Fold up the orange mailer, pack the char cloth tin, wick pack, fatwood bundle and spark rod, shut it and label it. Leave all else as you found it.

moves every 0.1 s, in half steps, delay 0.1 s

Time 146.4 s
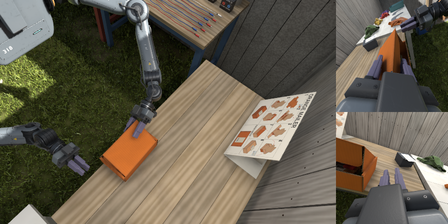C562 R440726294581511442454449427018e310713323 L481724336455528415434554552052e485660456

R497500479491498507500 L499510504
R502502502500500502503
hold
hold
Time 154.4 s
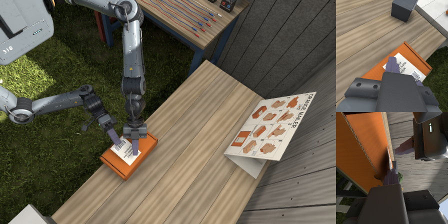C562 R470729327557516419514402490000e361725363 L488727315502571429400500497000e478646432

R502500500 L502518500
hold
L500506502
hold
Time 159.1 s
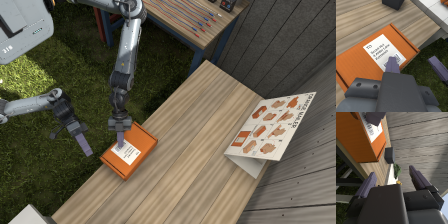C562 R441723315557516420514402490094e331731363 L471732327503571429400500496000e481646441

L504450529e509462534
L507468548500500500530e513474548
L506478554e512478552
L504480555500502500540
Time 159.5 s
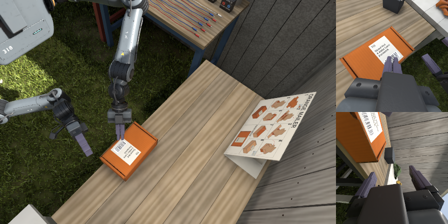C562 R441723315557516420514401490094e331732363 L472723333503571429400500496004e483639448

L506478555500502500540
L508480556500500500540
L506480555500500500530
L504480555500500500534
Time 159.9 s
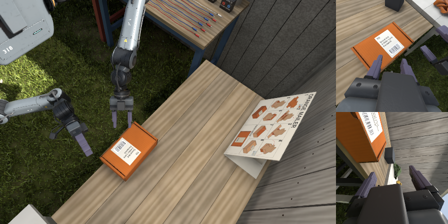C562 R441723315557516420514402490094e331732363 L473718346503570429400500497060e486636462

L506480555e499482559
L507480550
L504488529
L500498510
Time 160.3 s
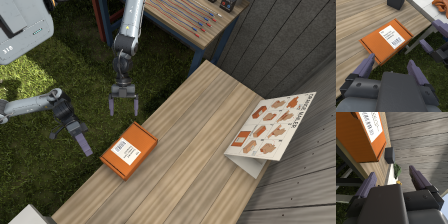C562 R441723315557516420514402490094e331732363 L474713358503570429400500496094e486632475

hold
hold
hold
hold
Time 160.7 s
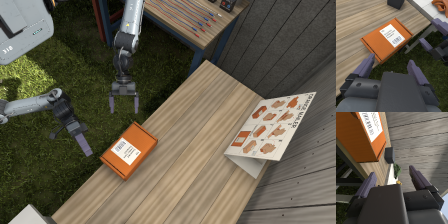C562 R441723315557516420514402490094e331732363 L474713359503570429400500497094e486632476

hold
hold
hold
hold
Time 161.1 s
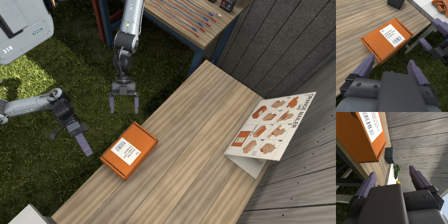C562 R441723315557516420514402490094e331732363 L474713359503570429400500497094e486632476

hold
hold
hold
hold
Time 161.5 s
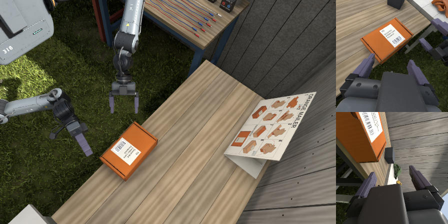C562 R441723315557516420514402490094e331732363 L474713359503570429400500497094e486632476

done
